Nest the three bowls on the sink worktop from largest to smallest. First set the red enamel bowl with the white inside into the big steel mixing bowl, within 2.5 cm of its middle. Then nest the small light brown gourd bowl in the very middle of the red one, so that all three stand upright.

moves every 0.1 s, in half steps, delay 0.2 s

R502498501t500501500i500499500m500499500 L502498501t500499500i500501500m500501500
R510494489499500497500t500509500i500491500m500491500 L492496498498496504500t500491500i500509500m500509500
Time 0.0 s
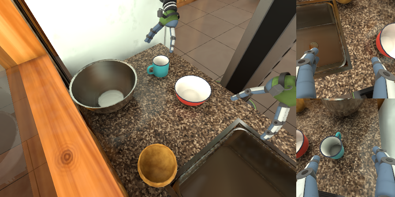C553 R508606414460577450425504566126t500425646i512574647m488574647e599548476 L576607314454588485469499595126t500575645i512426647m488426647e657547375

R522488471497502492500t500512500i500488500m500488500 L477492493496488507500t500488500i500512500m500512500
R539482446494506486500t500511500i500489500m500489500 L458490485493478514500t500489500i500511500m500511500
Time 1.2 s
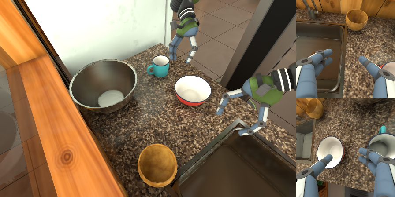C553 R530603380481581445440535572061t500460646i512538647m488538647e599548475 L558603307446575461441500581062t500541646i512461647m488461647e657547377

R508520484497502496500t500502500i500498500m500498500 Lt500488500i500512500m500512500
R503512495t500511497i500492498m500492498 Lt500494499i500505499m500505499
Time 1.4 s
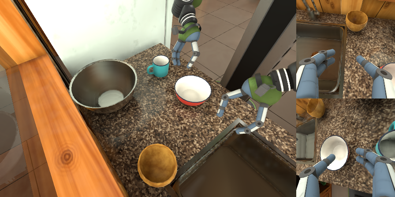C553 R532605375483581444442538572048t500467646i512532647m488532647e597548473 L558603307446574460440500580049t500534646i512468647m488468647e657547377

Rt500505500i500495500m500495500 Lt500484495i500513497m500513497
Rt500510497i500492498m500492498 Lt500495498i500504499m500504499
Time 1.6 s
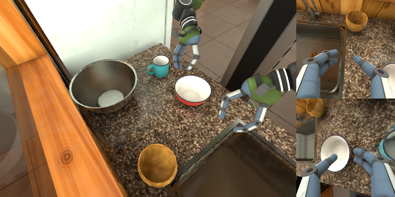C553 R532607374483581443443539572041t500470646i512528647m488528647e596548472 L558603307446574460440500580035t500527646i512474647m488474647e657547377

Rt500518494i500485496m500485496 Lt500487496i500510497m500510497
Rt500504499i500497499m500497499 Lt500505502i500497501m500497501
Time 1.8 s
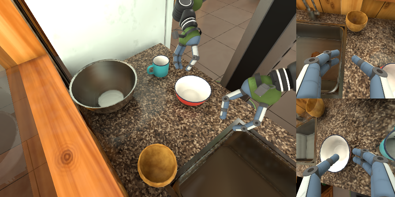C553 R532608374483581443443539572031t500476645i512524646m488524646e596548472 L558603307446574460440500580024t500520644i512479646m488479646e657547377

Rt500495503i500503502m500503502
Rt500489504i500507503m500507503 Li500495502m500495502
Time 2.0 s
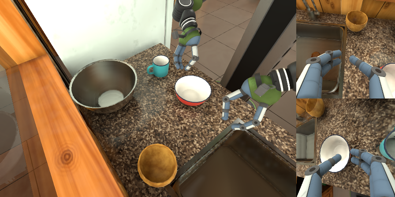C553 R532608374483581443443539572015t500485642i512517644m488517644e596548472 L558603307446574460440500580016t500516643i512483645m488483645e657547377

hold
L504498502
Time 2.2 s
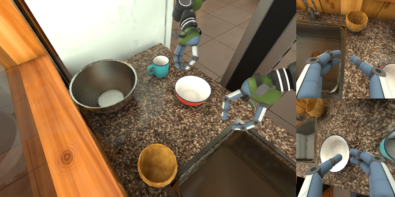C553 R532608374483581443443539572022t500481644i512520646m488520646e596548472 L558603307446574460440500580024t500521645i512479646m488479646e657547377

R504498502
hold
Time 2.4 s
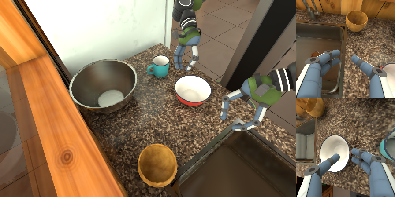C553 R532608374483581443443539572029t500476645i512522647m488522647e596548472 L558603307446574460440500580027t500523645i512478646m488478646e657547377

hold
hold
R501498503 L501496503
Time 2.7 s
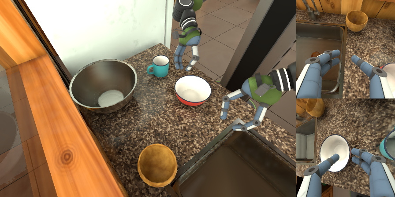C553 R532608374483581443443539572030t500476645i512522647m488522647e596548472 L558603307446574460440500580027t500523645i512478646m488478646e657547377

hold
hold
Re498508499 Le500508500
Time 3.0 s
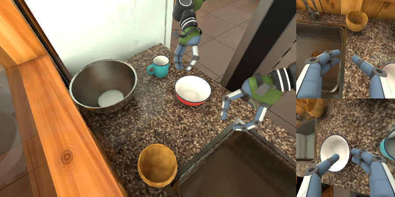C553 R532608374483581443443539572030t500476645i512522647m488522647e596548472 L558602307446574460440500580027t500523645i512478646m488478646e657547377

R502496501
Re502518501 Le500518500
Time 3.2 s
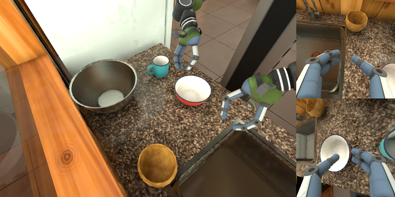C553 R532608374483581443443539572030t500476645i512522647m488522647e596548472 L558602307446574460440500580027t500523645i512478646m488478646e657547378

Re502520501 Le500520500
Re502524501 Le502524501
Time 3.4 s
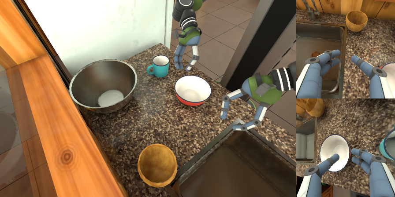C553 R532607374483581443443539572030t500476645i512522647m488522647e596548472 L558602307446574460440500580027t500523645i512478646m488478646e657548378

Re502526501 Le502526501
Re502528501 Le502528501
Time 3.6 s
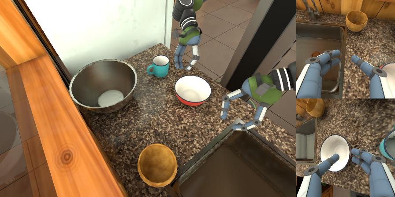C553 R532607374483581443443539572030t500476645i512522647m488522647e596550473 L558602307446574460440500580027t500523645i512478646m488478646e657549378

Re502532501 L502498501e500532500
Re502534501 Le500534500
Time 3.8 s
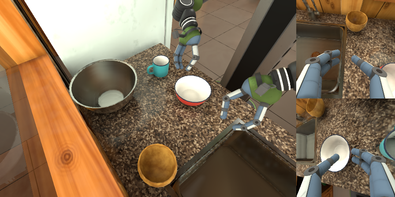C553 R532607374483581443443539572030t500476645i512522647m488522647e597552473 L558602307446574460440500580027t500523645i512478646m488478646e657551378

Re502538501 Le500538500
Re502540501 L502496501e500540500
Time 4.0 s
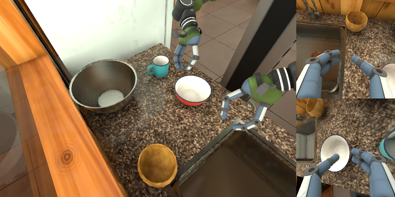C553 R532607374483581443443539572030t500476645i512522647m488522647e597554473 L558602307446574460440500580027t500523645i512478646m488478646e657554378

Re502544501 Le498544499
Re500546500 Le498546499
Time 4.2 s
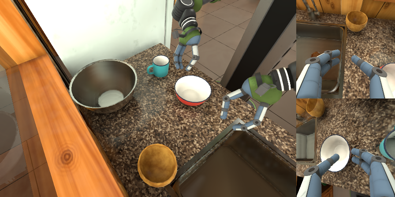C553 R532607374483581443443539572030t500476645i512522647m488522647e597557474 L558602307446574460440500580027t500523645i512478646m488478646e658557378

Re500548500 Le497548496
Re498550499 Le497550496
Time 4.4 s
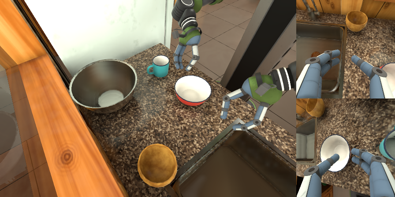C553 R532607374483581443443539572030t500476645i512522647m488522647e598561474 L558602307446574460440500580027t500523645i512478646m488478646e658560378

Re498552499 Le496552495
Re496554498 Le494552495
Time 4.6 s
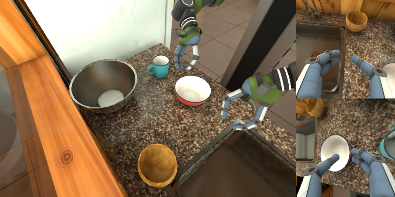C553 R532607374483581443443539572030t500476645i512522647m488522647e598565474 L558602307446574460440500580027t500523645i512478646m488478646e658564378

Re496554495 Le494552495
Re496554495 Le493552492
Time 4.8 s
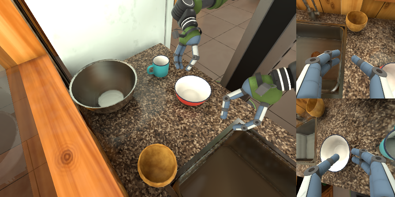C553 R532607374483581443443539572030t500476645i512522647m488522647e598569474 L558602307446574460440500580027t500523645i512478646m488478646e657568378

Re494554495 Le491552491
Re492554494 Le491552491
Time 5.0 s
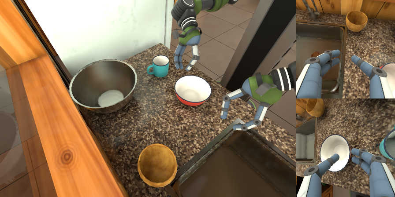C553 R532607374483581443443539572030t500476645i512522647m488522647e598573474 L558602307446574460440500580027t500523645i512478646m488478646e657573378

Re490554493 Le489552490
Re490554493 Le489552487
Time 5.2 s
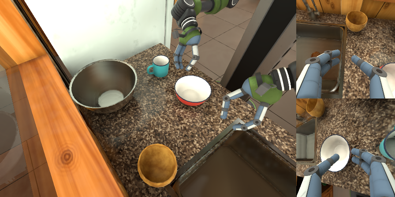C553 R532607374483581443443539572030t500476645i512522647m488522647e598578474 L558602307446574460440500580027t500523645i512478646m488478646e657577377

Re488554492 Le489552487
Re488554489 Le487552486
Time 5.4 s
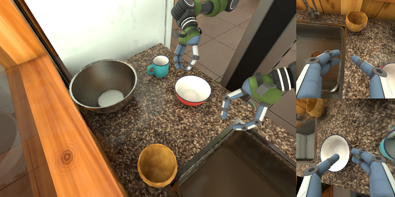C553 R532607374483581443443539572030t500476645i512522647m488522647e597582473 L558602307446574460440500580027t500523645i512478646m488478646e656581377

Re486554488 Le487552486
Re486554488 Le486552484
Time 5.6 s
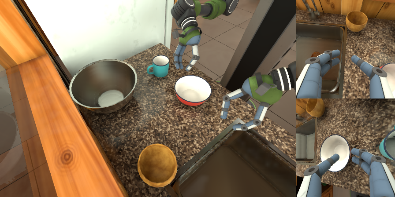C553 R532607374483581443443539572030t500476645i512522647m488522647e597587473 L558602307446574460440500580027t500523645i512478646m488478646e655586376

Re484554487 Le484550483
Re482554486 Le484550483
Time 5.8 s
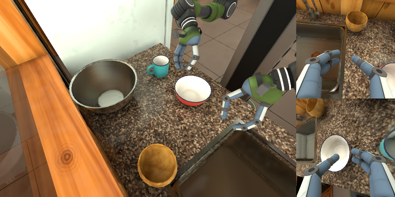C553 R532607374483581443443539572030t500476645i512522647m488522647e596591472 L558602307446574460440500580027t500523645i512478646m488478646e654590375

Re482554486 Le482550482
Re481554484 Le481550481
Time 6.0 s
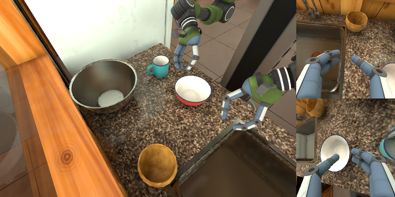C553 R532607374483581443443539572030t500476645i512522647m488522647e595596471 L558602307446574460440500580027t500523645i512478646m488478646e653594373

Re480554483 Le480548478
Re478552482 Le480548478
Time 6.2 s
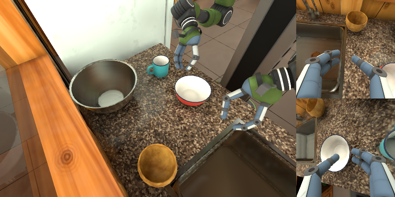C553 R532607374483581443443539572030t500476645i512522647m488522647e594600470 L558602307446574460440500580027t500523645i512478646m488478646e652598372

Re476552481 Le478546477
Re476550481 Le478546477
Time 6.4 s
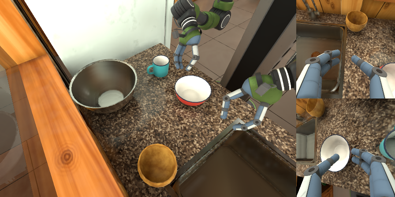C553 R532607374483581443443539572030t500476645i512522647m488522647e592605469 L558602307446574460440500580027t500523645i512478646m488478646e650602370

Re474550480 Le478544477
Re475548478 Le476544476
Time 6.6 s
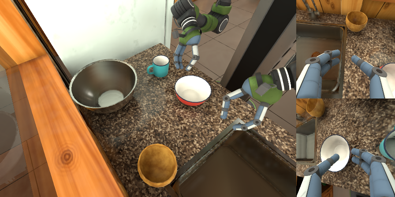C553 R532607374483581443443539572030t500476645i512522647m488522647e590609468 L558602307446574460440500580027t500523645i512478646m488478646e649606369

Re473548477 Le477542475
Re472548476 L502500501e475542474
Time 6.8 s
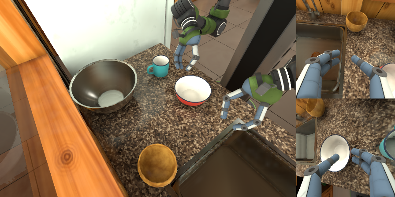C553 R532607374483581443443539572030t500476645i512522647m488522647e589613466 L558602307446574460440500580027t500523645i512478646m488478646e647610367

Re470548475 Le475542474
Re472544476 Le475538474
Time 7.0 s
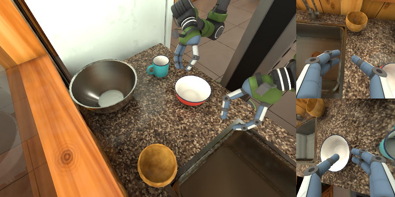C553 R532607374483581443443539572030t500476645i512522647m488522647e587617465 L558602307446574460440500580027t500523645i512478646m488478646e645614365

Re473538477 Le478532477
Re476532481 Le480528478
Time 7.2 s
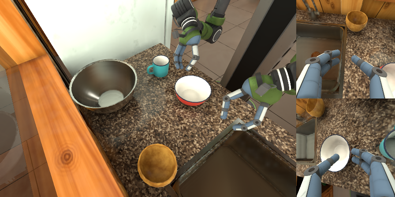C553 R532607374483581443443539572030t500476645i512522647m488522647e584621463 L558602307446574460440500580027t500523645i512478646m488478646e643617363

R502500501e480528483 Le482524482
Re481526484 Le482522482
